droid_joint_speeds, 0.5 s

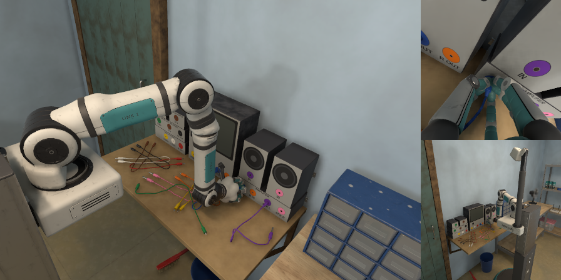R joints 23 71 106 -24 -62 109, 660 -159 49, 90 0 -43, -13 -95 -28, 7, tips 0 -8 146, 7 -1 146, 3 9 147, -9 13 144, -15 -6 143. Torso joints 894. Base. Camera -95 -623 853, 63 55 -55, 69 -72 7

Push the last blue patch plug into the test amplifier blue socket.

[0.02, -0.01, 0.05, -0.01, -0.04, -0.02, 0.85, 0.000, -0.086, 0.038, 0.101, -0.032, 0.060, 0.063, 0.086, 0.062, -0.047, 0.064, 0.050, -0.073, -0.026, 0.047, 0.000, 0.001, 0.000, 0.001]
